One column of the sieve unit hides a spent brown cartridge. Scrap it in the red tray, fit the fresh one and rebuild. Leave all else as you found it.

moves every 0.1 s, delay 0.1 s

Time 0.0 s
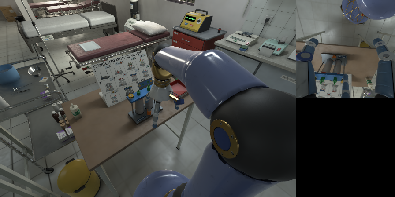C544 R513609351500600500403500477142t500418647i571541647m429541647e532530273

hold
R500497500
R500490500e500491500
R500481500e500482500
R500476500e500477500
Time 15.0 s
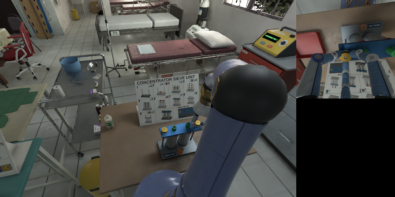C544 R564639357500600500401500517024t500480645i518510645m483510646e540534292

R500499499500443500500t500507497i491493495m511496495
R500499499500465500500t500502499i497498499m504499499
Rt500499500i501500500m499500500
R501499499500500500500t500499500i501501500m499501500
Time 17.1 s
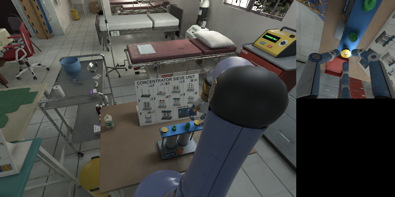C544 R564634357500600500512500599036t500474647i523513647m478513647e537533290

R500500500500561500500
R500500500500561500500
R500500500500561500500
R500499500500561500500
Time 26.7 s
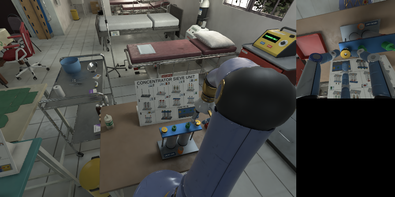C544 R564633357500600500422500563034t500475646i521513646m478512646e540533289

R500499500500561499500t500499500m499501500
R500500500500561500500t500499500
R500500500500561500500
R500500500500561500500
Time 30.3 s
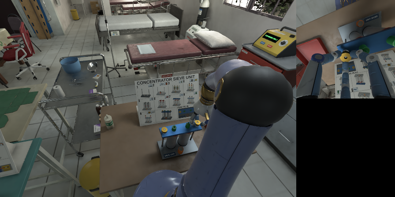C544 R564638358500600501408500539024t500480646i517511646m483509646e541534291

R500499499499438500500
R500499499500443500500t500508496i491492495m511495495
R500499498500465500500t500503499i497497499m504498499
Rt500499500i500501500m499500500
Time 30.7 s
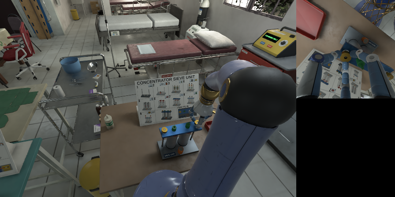C544 R564638357500600500406500466025t500479646i518511646m482510646e543534290

R500499499500500500500t500499500i501501500m499501500
R500499499500503500500t500499500i502501500
Rt500498500i503501500m499501500
R500500500i502501500m499502499
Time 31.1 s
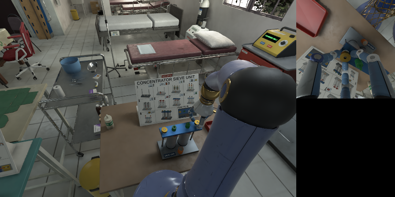C544 R564638357500600500406500467030t500477646i519512646m480511647e543534290

hold
hold
R500496500500525500500t500499500i501500500m499501500
R500492500500550500500t500498500m498501501
R500488500500560500500i502500501
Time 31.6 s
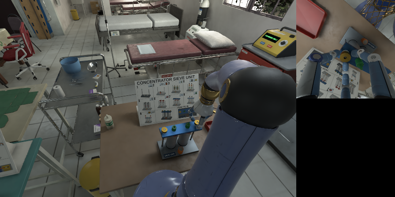C544 R564637357500600500400500490033t500475646i521513646m479512646e542534290

R500488500500560500500
R500492500500561500500
R500497500500561500500
R500499500500561500500
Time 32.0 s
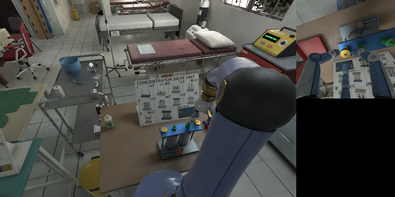C544 R564633357500600500430500572036t500474646i522513647m478513647e540533289

R501500500500561500500
R500500500500561500500
R500500500500561500500
R500500500500561500500
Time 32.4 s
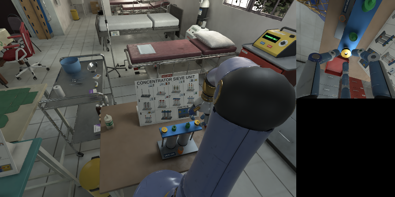C544 R564633357500600500512500599036t500474646i522513647m478513647e539533289

R500500500500561500500
R500500500500561500500
R500500500500561500500
R500499500500561500500
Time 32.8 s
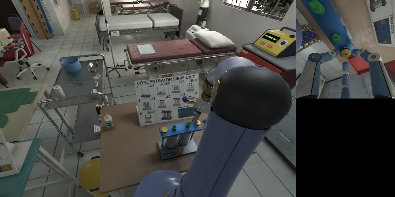C544 R564633357500600500585500552036t500474646i522513647m477513647e538533289

R500500500500561500500
R500505500500561499500
R500511500500561499500
R500512500500560500500
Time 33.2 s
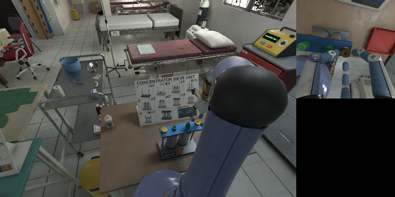C544 R564635357500600500594500466036t500474646i522513647m477513647e537534291

R500510500500556500500t500503500i497498500m502499500
R500505500500535500500t500505500i495497500m504498500
Ri495497500m504498500
R500500500500500500500t500504500i496498500m504498500
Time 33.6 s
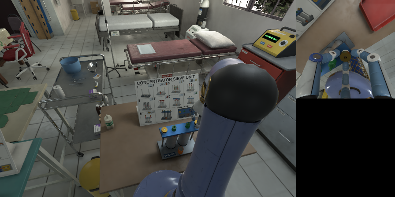C544 R564638357500600500555500416030t500477647i519511647m480512647e537534293

R500500500500493500500t500503499i495497498m504498499
R500500500500473500500t500506497i492495495m507496496
R500500499500452500500t500507496i490494494m509495495
R500499499500441500500t500508496i490493494m510495495
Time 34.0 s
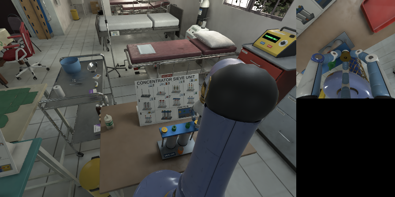C544 R564638357500600500575500433025t500479646i517511646m482510646e537534293

R500499500500439500500t500509496i489492494m510495495
R500499500500439500500t500510496i487491493m512494494
R500499499500439501500e506500496
R500499499500439501500t500510496
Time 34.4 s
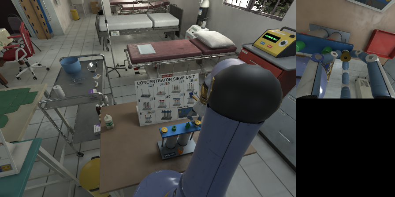C544 R564638357501600500599499516024t500480646i517511646m483510645e539534292

R500499499500439500500i487490493
R500499499500439500500
R500499499500439501500
R500499499500438501500
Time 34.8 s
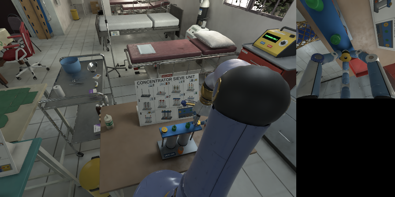C544 R564638357500600500549500587024t500480646i517510646m483510645e540534291

R500499499500439500500
R500499499500439500500
R500499499500439500500
R500499499500439500500
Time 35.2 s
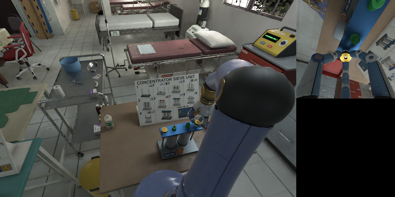C544 R564638357500600500462500593024t500480646i517511646m483510645e541534290

R500499499500439500500
R500499499500439500500
R500499499500439500500
R500499499500439500500
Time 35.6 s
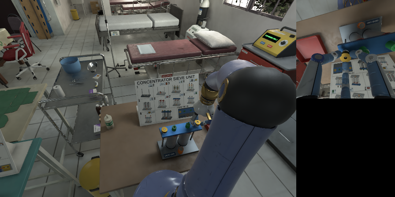C544 R564638357500600500404500528024t500480646i517510646m483510645e542534290

R501499500500439500500
R500499500500439500500
R500499500500443500500
R500498499500464500500
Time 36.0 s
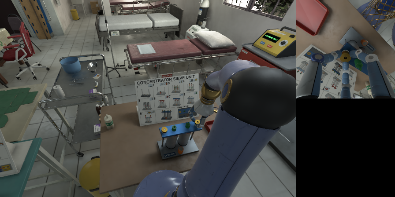C544 R564638357500600500418500443024t500480646i517510646m483510645e544534290

R500496500500486500500
hold
Rt500506498i492493496m508496497
hold
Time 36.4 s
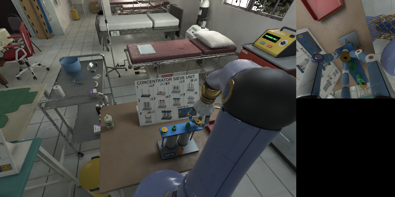C544 R564637357500600500432500426024t500480646i517510646m483510645e544534290

Rt500507497
R500498499
R500491499
R502483499500502500500
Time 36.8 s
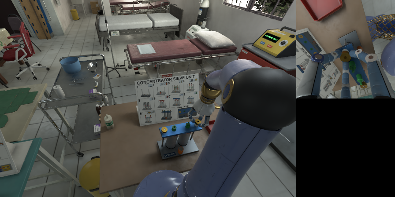C544 R564636357500600500432500426025t500479646i518509646m483510646e543534289

R509480496500512500500
R518483493500525500500
R528493489500537500500t500508497i490493495m508495496
R533505485499546500500t500509496i489492494m510494495
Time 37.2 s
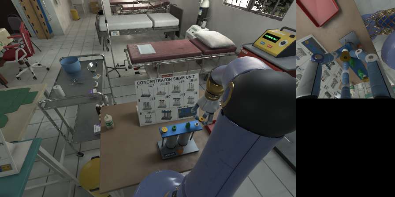C544 R569629355500600500416500446024t500479646i518509646m483510646e542533286

R534514485499551500500t500510495i487492493m511494494
R530520487500549500500t500511495i486491493m512493494e514503505
R525530489500537499500
R520539491500525499500
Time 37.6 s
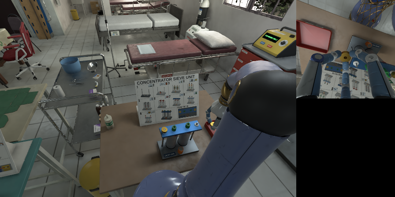C544 R583636349499600500401499513024t500480646i517509646m483510645e548534288

R512546495500512499500
R506550498
R501552499
R500552500
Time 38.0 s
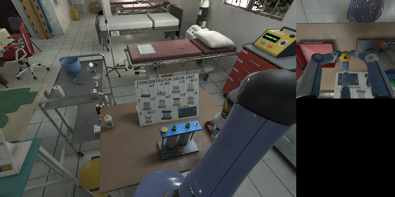C544 R587656347500600500404500529024t500480646i517509646m483510645e557540298

R500550500
R499545500
R499534500
R499523500
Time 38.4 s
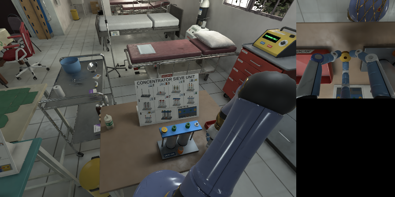C544 R587677347499600500404500529024t500480646i517509646m483510645e565548308

R499511500
hold
R500500500t500509496i489493494m509494496
Rt500507497i491494495m506496497
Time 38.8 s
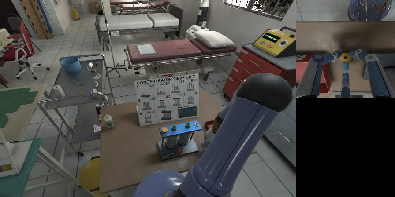C544 R587681347500600500404500528024t500479646i517509646m483510645e566549309

hold
R500501500
R500502500m507495497
R500503500
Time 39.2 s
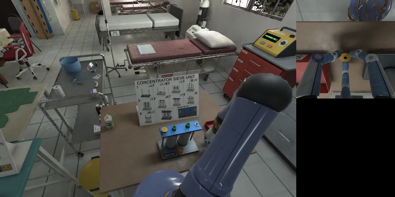C544 R587682347500600500404500528024t500479646i517510646m482510646e566550310

R500503500
R500503500
R500503500
R500503500
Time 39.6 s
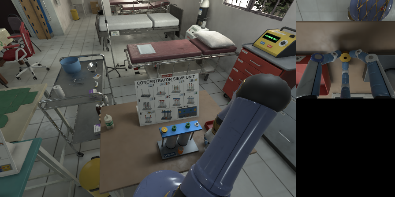C544 R587683347500600500404500528024t500479646i517510646m482510646e567550311

R500503500
R500503500
R500499500t500508497m509496496
Rt500509497i491493496m509495496
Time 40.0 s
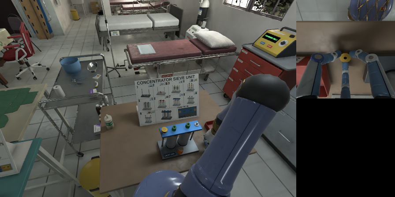C544 R587684347500600500404500528024t500479646i517510646m482509646e567551311

R500500500
Ri490493495
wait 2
R499500501t500506497i492494496m507496497
R499500501500499500500t500502499i497498499m502499499
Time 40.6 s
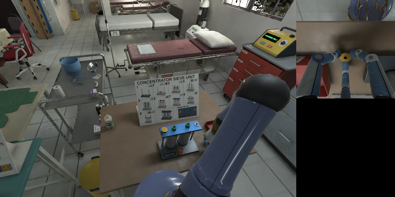C544 R587684347500600500404500528024t500479646i517510646m483510646e567551311

R500500500t500499500i501500500m499500500
R500500500500499500500t500499500i501501500m499501500
R500500500500499500500t500498500i502501500m499501500
R500498500500499500500t500498500i502501500m498501500
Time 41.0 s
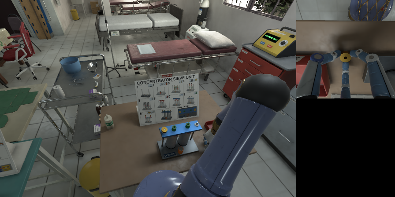C544 R587684348500600500404500527028t500478646i519511646m481511646e567551311

R500490500t500495500i505503500m495503500
R500479500t500494500i506504500m494503500
R500465499
R500454500
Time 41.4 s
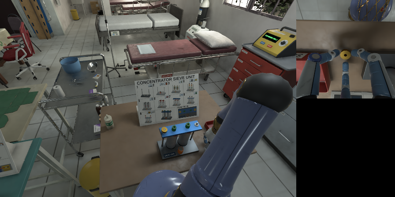C544 R587677347500600500403500526039t500472646i524514646m476513646e563546306

R500447500m499501500
R499445500i501500500
R498444500
R494445500499501501500
